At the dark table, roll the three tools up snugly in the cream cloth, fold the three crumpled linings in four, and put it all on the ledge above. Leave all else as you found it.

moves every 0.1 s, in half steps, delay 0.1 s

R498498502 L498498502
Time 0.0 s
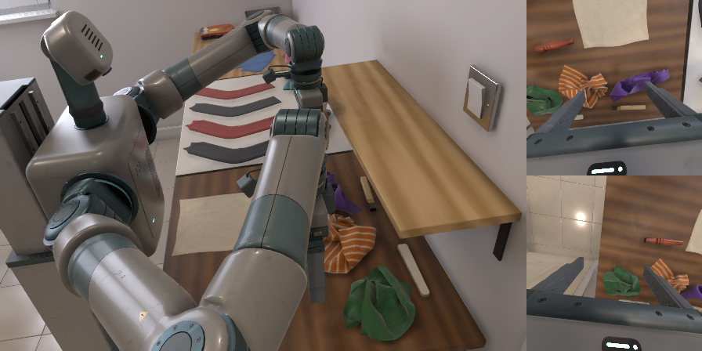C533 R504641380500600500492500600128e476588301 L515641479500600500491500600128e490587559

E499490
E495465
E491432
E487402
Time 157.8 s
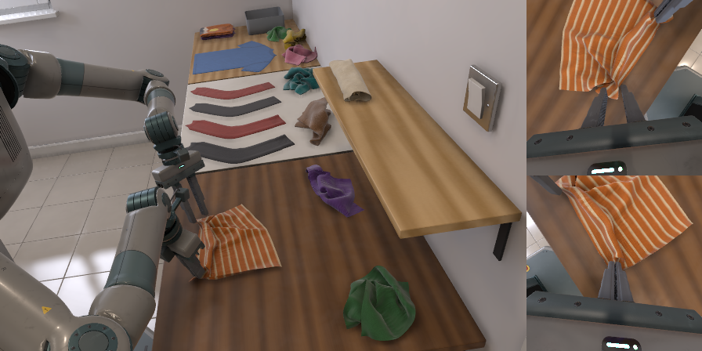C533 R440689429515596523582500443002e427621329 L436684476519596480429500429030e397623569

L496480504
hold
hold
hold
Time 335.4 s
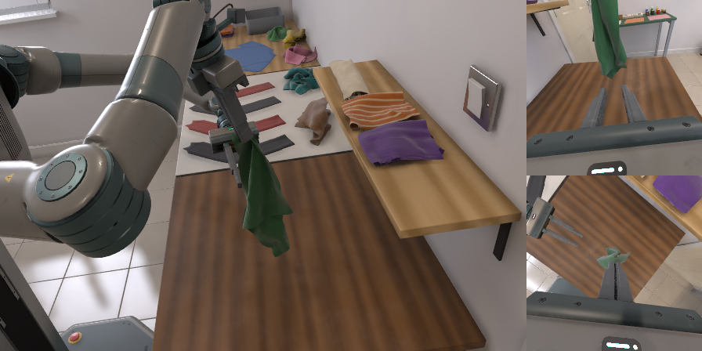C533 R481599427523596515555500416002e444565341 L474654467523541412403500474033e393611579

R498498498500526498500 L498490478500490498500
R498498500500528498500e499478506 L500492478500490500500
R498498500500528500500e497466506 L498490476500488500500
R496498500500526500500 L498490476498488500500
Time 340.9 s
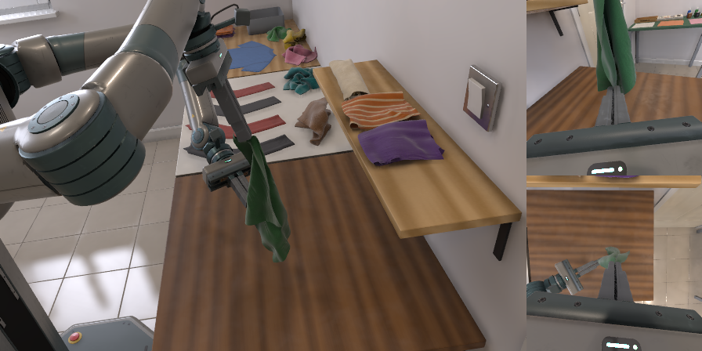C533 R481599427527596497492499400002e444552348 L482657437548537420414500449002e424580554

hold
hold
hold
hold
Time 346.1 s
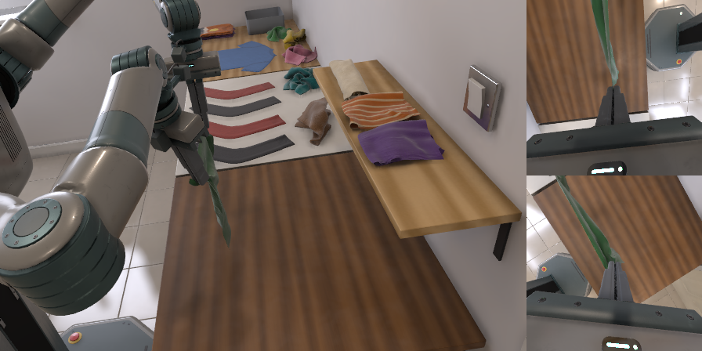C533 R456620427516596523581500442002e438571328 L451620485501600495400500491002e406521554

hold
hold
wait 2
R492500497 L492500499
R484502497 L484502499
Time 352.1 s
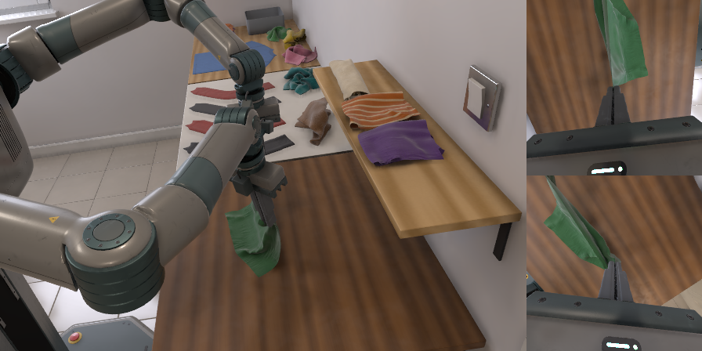C533 R486653430511598514577500436002e444587342 L481653487501600495400500492002e425552547

R454444498487514515500 L452442498
R454444496488514517500 L452444496
R452444496490514519500 L452444496
R450444496492514521500e508462521 L450444496
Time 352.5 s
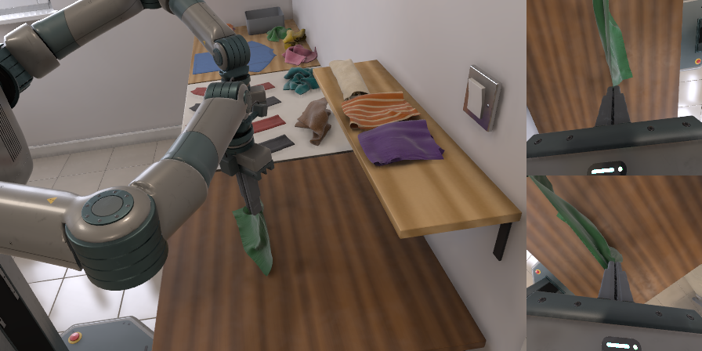C533 R479644429505600506572501430002e446581345 L474644487501600494400501491002e421544550

R448446495492514523500e508466521 L448446495
R448448495492516521500 L448448495
R446452495492516521500 L446452495
R444458495492516521500 L444458495
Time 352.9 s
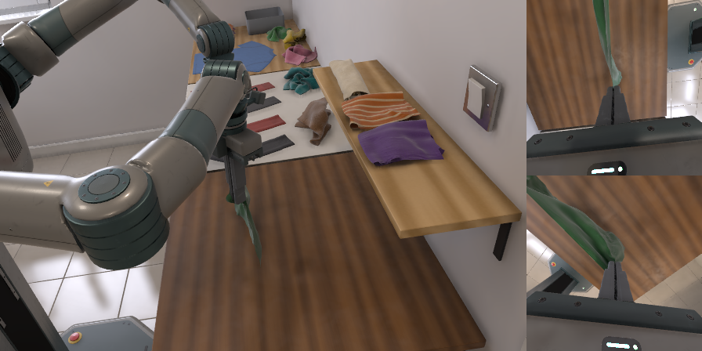C533 R471635429493600502565506424002e446575348 L466635486501600494400501491002e416538554

R442466495492514521500 L442466495e479472510
R440472495492514521500 L440474495
R438478494492514521500 L438480494
R434484494494512522500 L434484492
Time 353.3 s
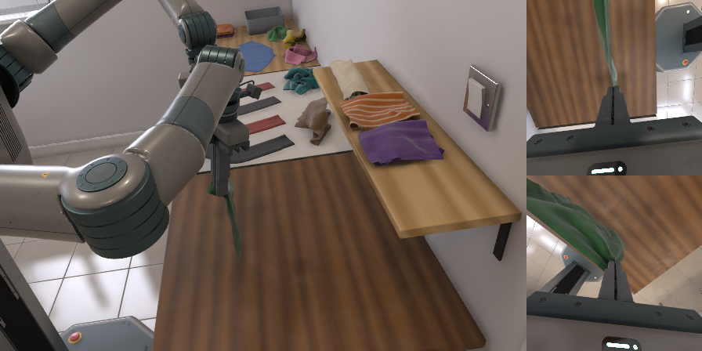C533 R462629428481598499557510419002e447572349 L457629486501600494400501491002e412533556

R430486494494512522500e498490496 L430486494
R428490494494512522500e497480492 L426488493
R426490493494512522500e497480492 L426490493
R430492494494512520500 L430492494
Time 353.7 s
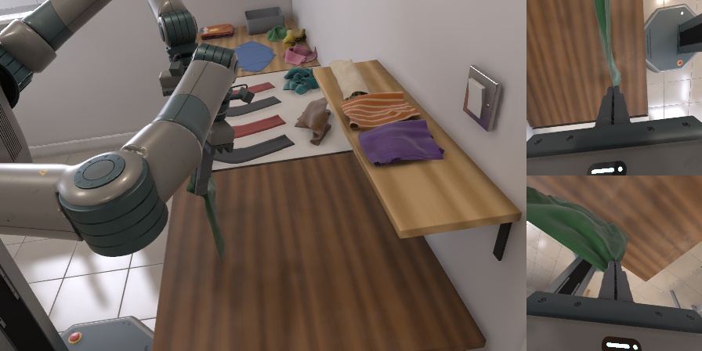C533 R451627427470595497550513414002e447571348 L446627485501600494400501491002e408530559

R438494494494510518500 L438494492
R450496494497508514500 L450496494
R462498497497506510500 L462496495
R476498498 L476498498
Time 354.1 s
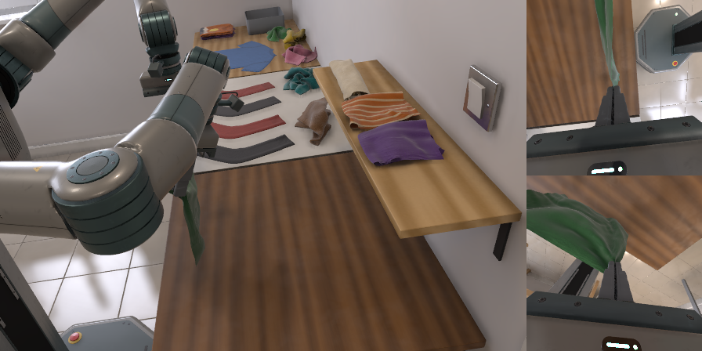C533 R441626426460592496544515411002e446570347 L436626484501600494400501491002e405528560

R486498499
hold
hold
hold
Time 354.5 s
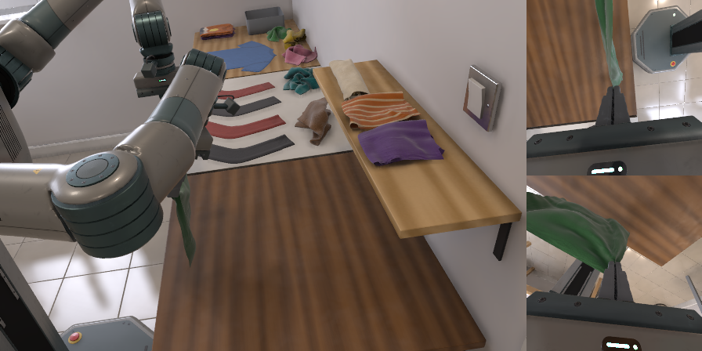C533 R438626426458591496542515410002e446570346 L433626483501600494400500491002e405527561

hold
hold
hold
hold
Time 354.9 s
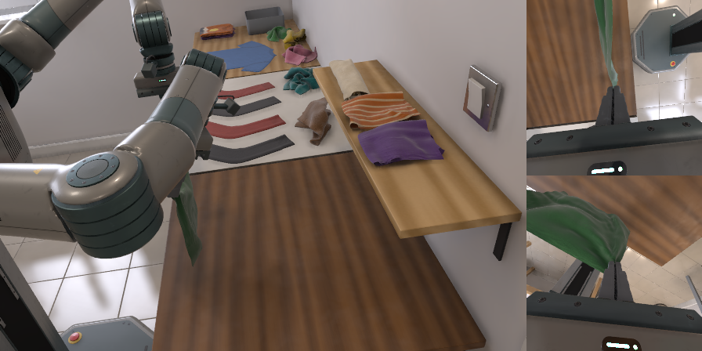C533 R438626426458591496542515410002e446570346 L433626483501600494400500491002e405527561

hold
hold
hold
hold
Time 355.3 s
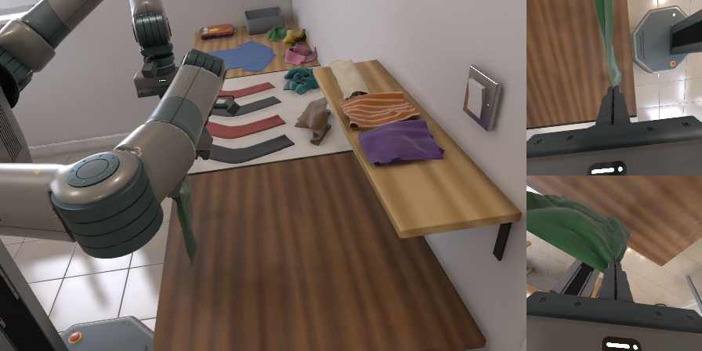C533 R438626426458591496542515410002e446570346 L433626483501600494400500491002e405527561

hold
hold
hold
hold
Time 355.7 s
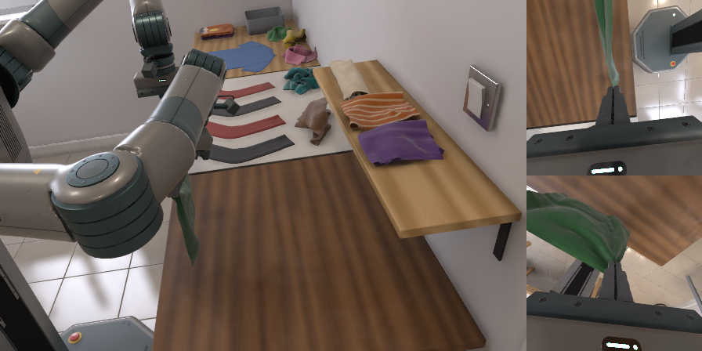C533 R438626426458591496542515410002e446570346 L433626483501600494400500491002e405527561

R494506499 L492502497
R488514497 L488506499e503498494
R482526496 L482510498502502500500
R478534496 L478514498
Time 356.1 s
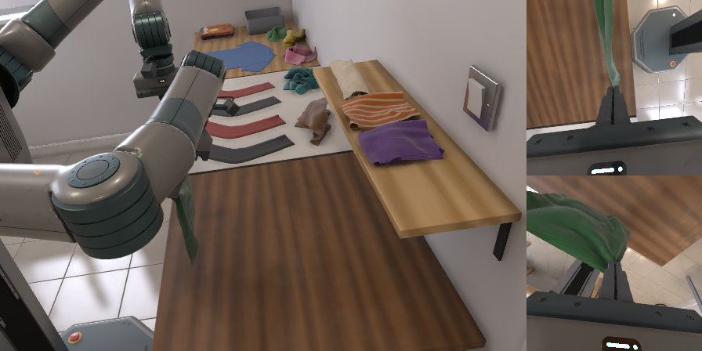C533 R438627426458591496542515410002e446571346 L433627483501600494400500491002e405527561

R478542496502500502500 L478518498
R482548494 L480522498
R486546495 L486522499
R490540497 L492520499
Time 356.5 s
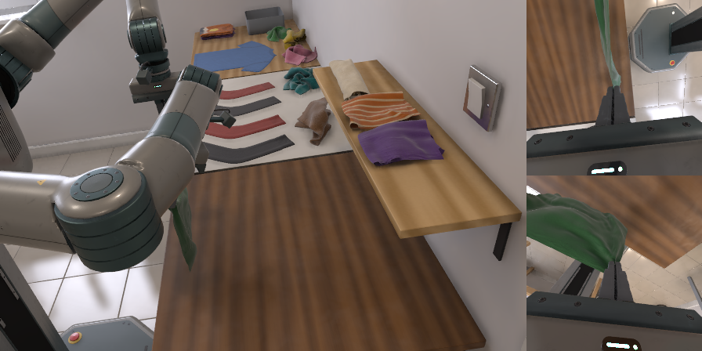C533 R435634425458591496542516411002e446575345 L430630483501600495400500491002e405527560

R500530498 L502516500
R512522499 L512514501
R526514500 L528512503
R540510502 L542510504
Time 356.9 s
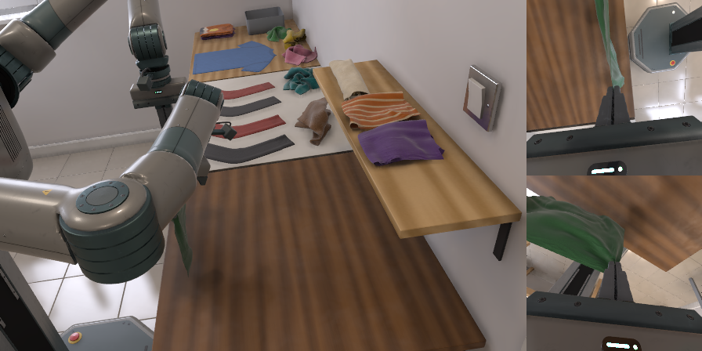C533 R435640425457590497542516411002e445579344 L430633483500600495400500491002e407529560

R552508503 L554508505
R558508505 L562506506e517516487
R560508505500500498500 L562508506e519514486
R558510505500500496500 L560508505
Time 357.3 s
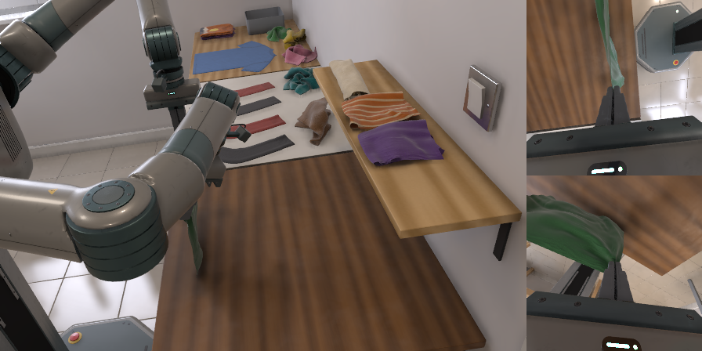C533 R442642426457590497542517411002e446580347 L438635484500600495400500491002e409532559

R554510503501500494500 L556510503
R550510502501500492500 L554510505
R548510502501500492500 L552510505
R548508502501500490500 L552510505
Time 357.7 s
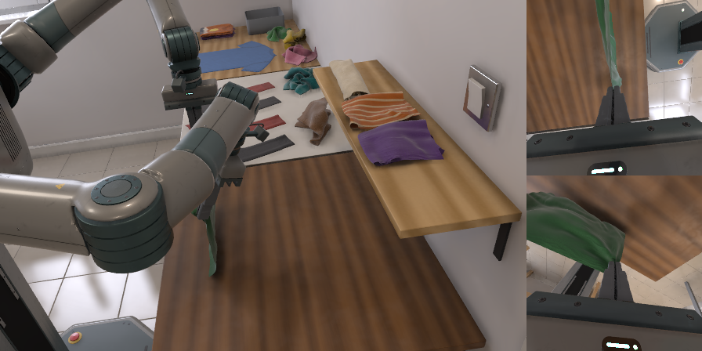C533 R452643427459591497542516411002e447580350 L448637485500600495400500491002e412534557

R548510502501500490500 L552510503
R548510502501500490500 L550512502
R546514504501500490500 L548514502
R544516504501500490500 L546516504e520518482
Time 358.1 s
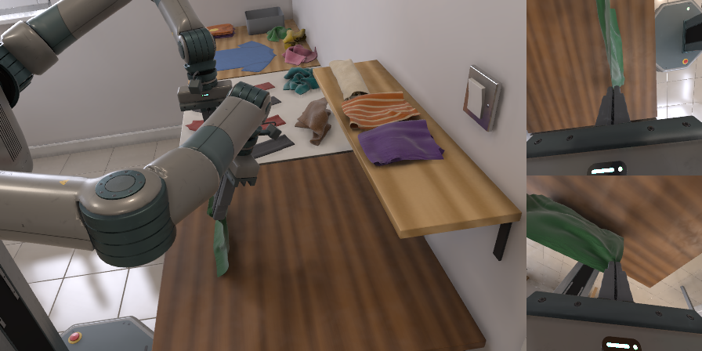C533 R460645427463593497543514411002e448580352 L456639485500600495400500492002e415538555

R542518504501500488500 L546522504
R540520502501500486500 L546524504
R540524502501500484500 L544526504
R540526502501500484500 L542530504
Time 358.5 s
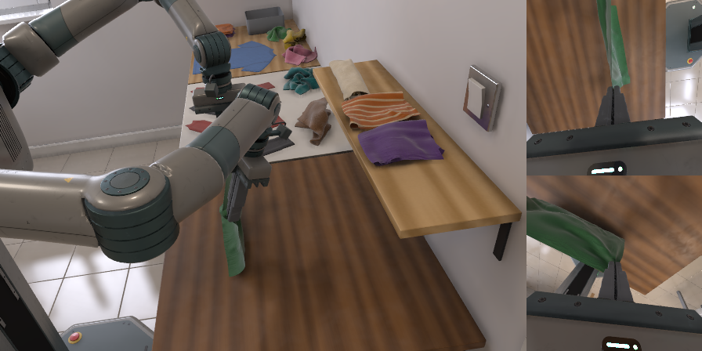C533 R467648428469595498543512411002e448580354 L464642486500600495400500491002e418541553

R540528502501500484500 L542530504
R540528504501500484500 L542532504
R538530503501500484500 L542532504
R538530503501500486500 L540532504
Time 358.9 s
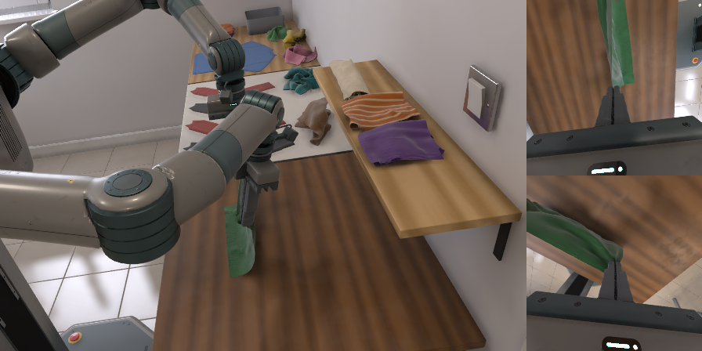C533 R473652428476597499544510411002e448582355 L471647487500600495400500491002e421546550

R538530501501500486500 L540532504
R538530501501500486500 L538532501
R536532501501500486500 L538534501
R536532503499500486500 L538534503
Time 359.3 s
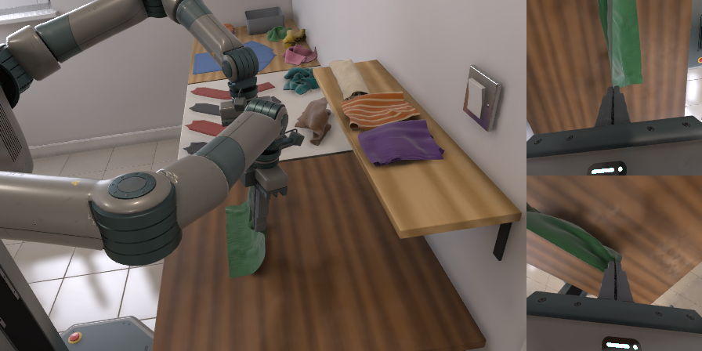C533 R481658429484599500545507411002e448584356 L478653487500600495400500492002e424551547

R532530503501500488500 L534532503
R526526502501500488500 L528526503
R520520500501502490500 L520520502
R514514499 L514514501
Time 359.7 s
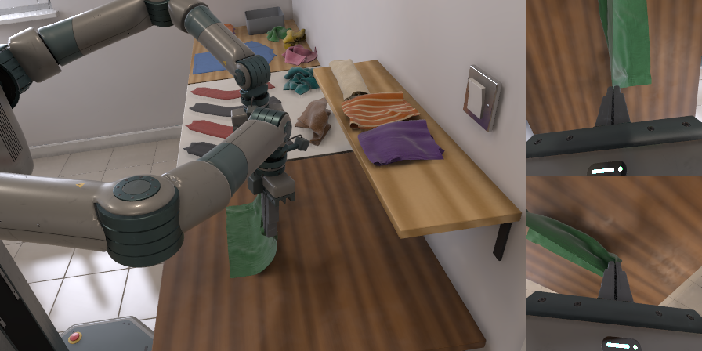C533 R487663430491600500545504411002e448586357 L485659488500600495400500491002e427556544

L508508501
R504502500500500498500
hold
hold
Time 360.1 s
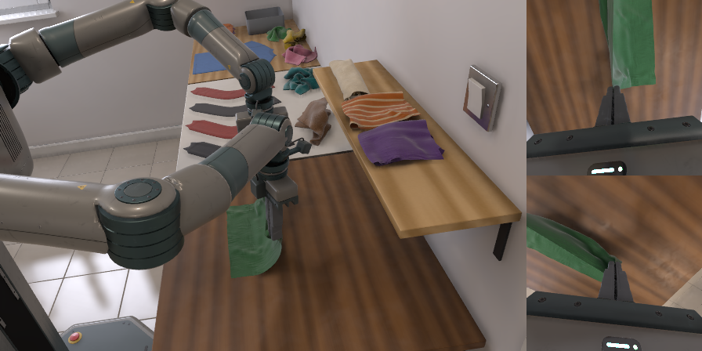C533 R489665430494600500545503411002e448587357 L487661488500600495400500491002e428558543

hold
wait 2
R498502500498500498500 L498502500
R500506500498498496500 L498506502500502496500
R502512502499498494500 L496512504501500494500e502504498
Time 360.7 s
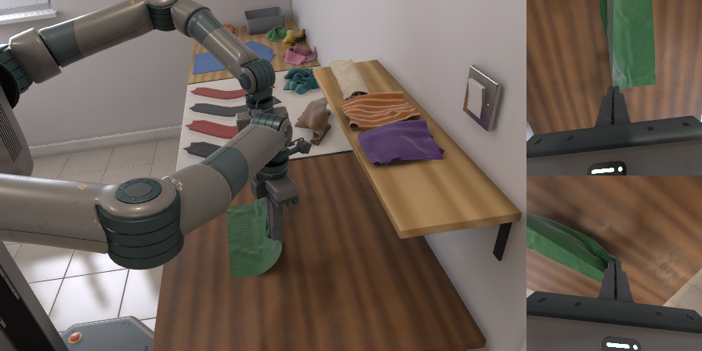C533 R489666430495600500545502411002e448587358 L487661488501600495400500491002e428558543

R504516502501496492500 L494514503501500492500e498500504
R502518502501496490500 L491516505501500490500e497500506
R496516502501498490500 L490516505501500488500
R488512501501498492500 L480514502501500486500e490506521
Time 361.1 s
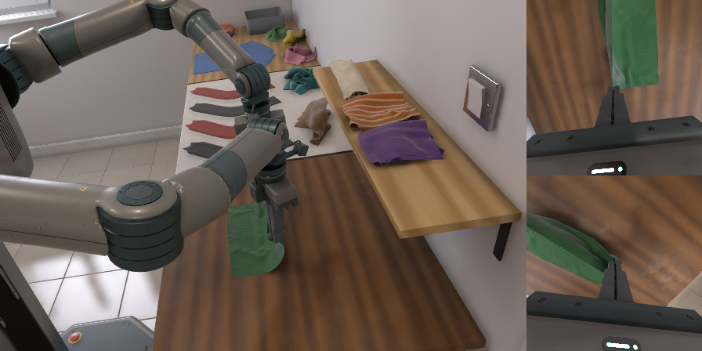C533 R490669430499600500547500412002e448588357 L486664489505600496400505492002e428558544

R478510500503500494500 L472510501499500484500e485514533
R472508499503500494500e497502486 L464508499499500484500e483512535
R466506499 L460508500501500484500
R466504499502500496500 L460508498501500484500
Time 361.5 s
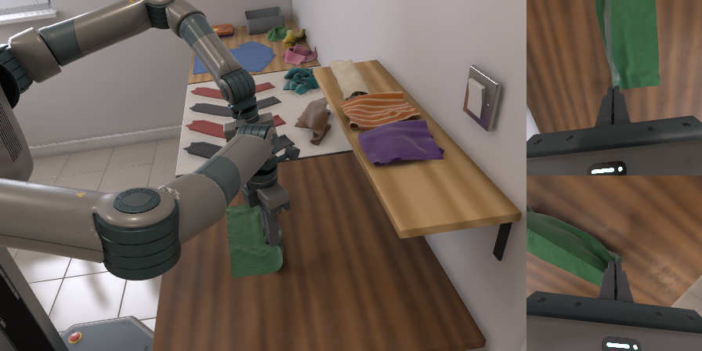C533 R487671431503600501547500412002e447589355 L482666489514599496401513491002e425558549

R468506497502500496500 L460510500501500484500e485514529
R470508497502500496500 L462510499501500484500e485528533
R470510499502500496500 L464512499501500484500e487534529
R472512501502500496500 L466514499501500484500e490524521
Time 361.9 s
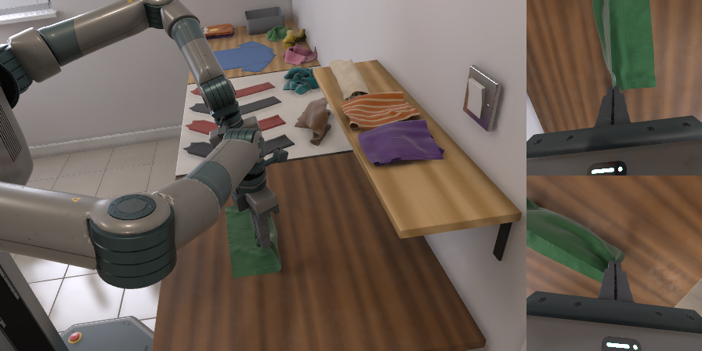C533 R482672430505600502547500412002e447589351 L476668489523597497403522492002e423559554

R472512499502500496500 L466516499501502484500e493520515
R474512498502500496500 L466518499501500484500e492522517
R474512498502500496500 L466518499501500484500
R474514500502500496500 L468518499501500484500
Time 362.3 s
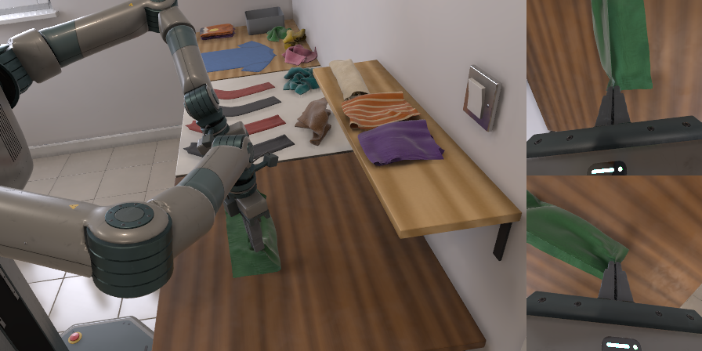C533 R478674431507600504547500412002e446590349 L471671489531595497405531492002e421563558

R474516500502500496500 L470520499501500484500
R474518500503500494500 L470522499501500484500
R476520500503500494500 L470522499501500484500
R476522500503500494500 L470526499501500484500
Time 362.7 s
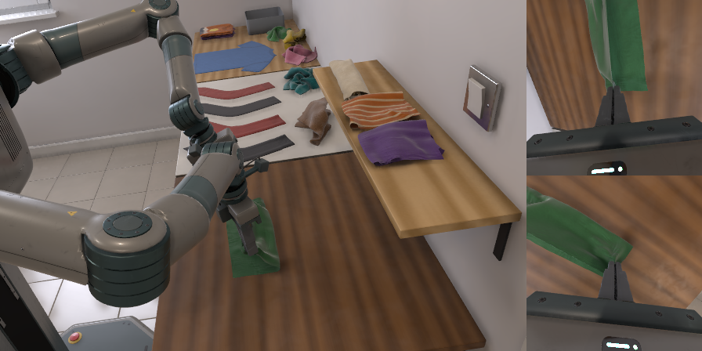C533 R474677431510599505547500412002e445592347 L466675489540592498408539492002e420568560

R476522500503500494500 L470526499501500484500
R476524498 L472530497501500484500e491564513
R478526498502500496500 L474530498501500484500e486572517
R480528498502500496500 L478532498501500484500e487574511
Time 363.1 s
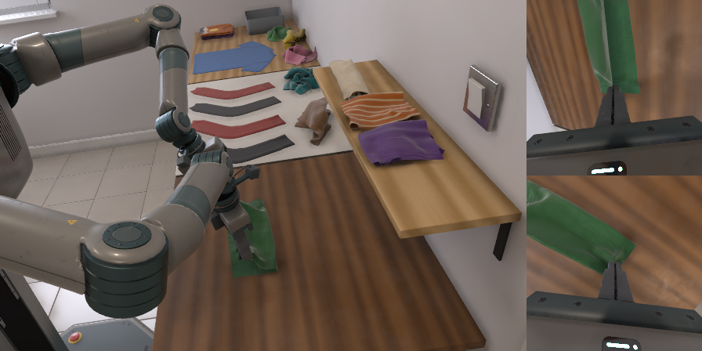C533 R470681431513599507547500412002e444595345 L461679489547588499412547493002e419576562

R482530498 L478534498501500484500
R484530497500500496500 L482532498501500486500
R486528497 L484528499501500488500
R490522497 L488522499
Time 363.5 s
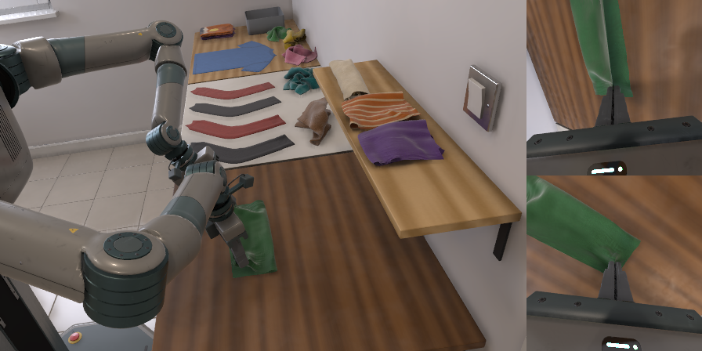C533 R467686430515599507547500412002e443599344 L458685489554584500416554493002e417587563

R492514499 L492516499501500494500
R494508499 L494510499
hold
L498500500500500498500
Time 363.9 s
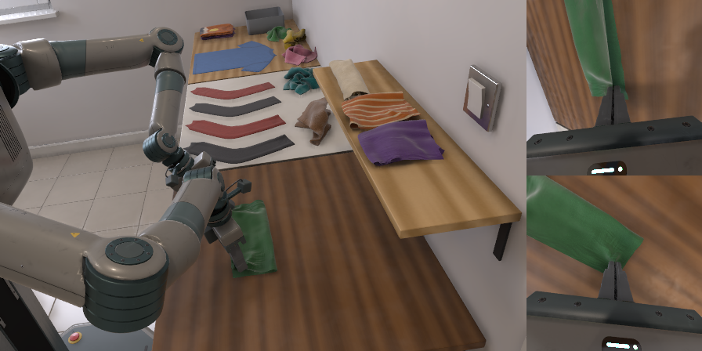C533 R466689430515599507547499412002e442601344 L457688489557582500418557493002e416592563

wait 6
L498498502
hold
hold
hold
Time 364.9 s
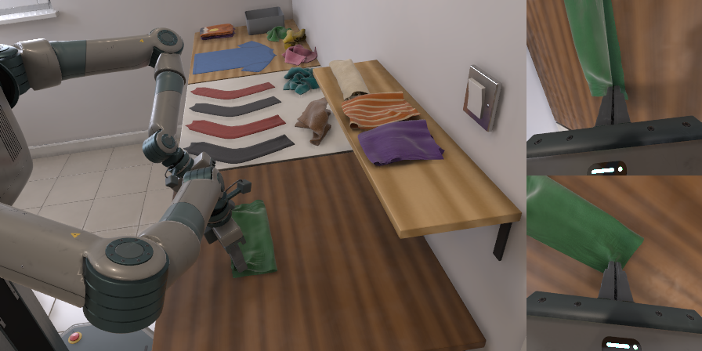C533 R466689430515599508547499412002e442601344 L457688489557582500418557493002e416592563

R498498498500500500510 L500496500500500500510
R498498498500500500516 L500494500500500500515
R496498498 L500492500
R496496498500500498508 L500492500500500498505
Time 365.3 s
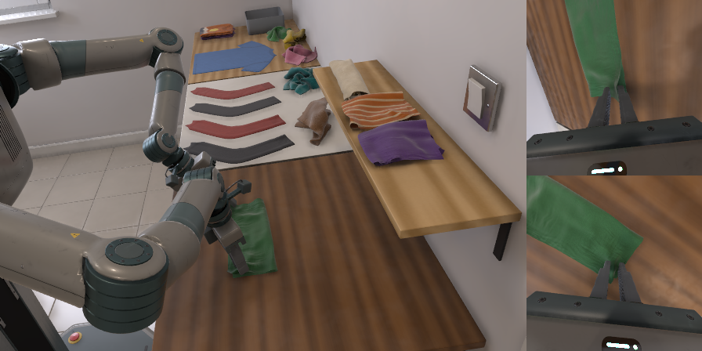C533 R466689430515599507547499412018e442601344 L457688489557582500418557493017e416592564

R495494493 L502492500
R495494493 L502492502
L502494502500500500500
hold
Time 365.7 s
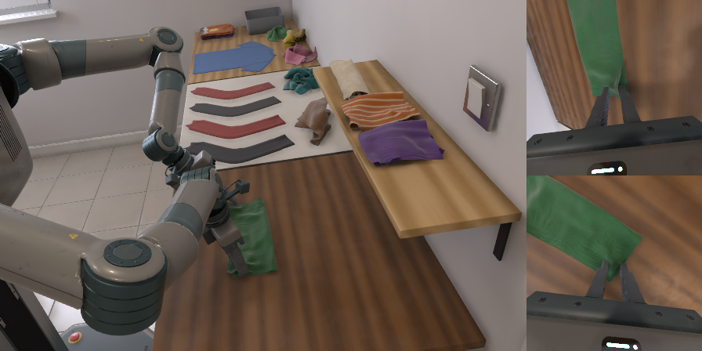C533 R466688429516598508547499412026e442601343 L458687489558582500419558493022e415592564

R498498498
hold
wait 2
R496494498 L495498508
R496490498 L494496518
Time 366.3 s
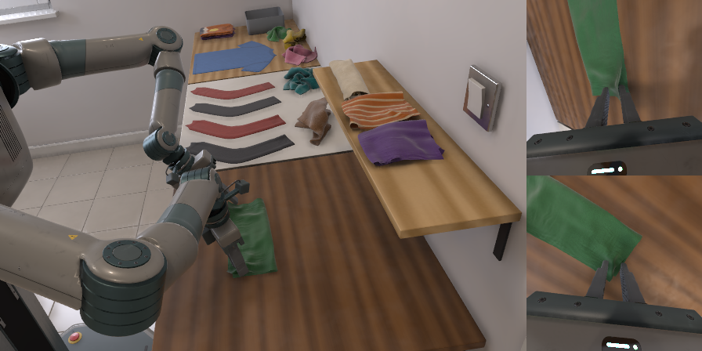C533 R466688429516598508547499412026e442601343 L458687489557582500418557493022e415591564

R496484496 L493496530500500502500e475500528
R498478496 L493494537e462506543
R498470496500502502500 L492492545500500504500
R498462496500504502507 L494488550499500506503
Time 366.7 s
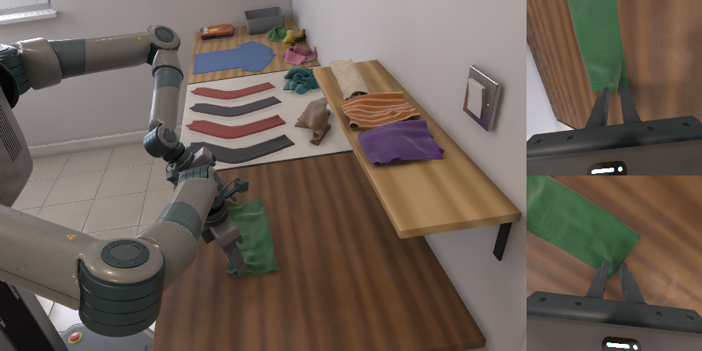C533 R465687429516598508547499412026e442600342 L457686493557582500418557493022e412591568

R500452500500508504500e508470505 L498476546499500512500
R504448502499512506506 L500464540498500518500
R507446509497514508500 L503452532498500522500
R509450511497516508503 L505446529498500524500
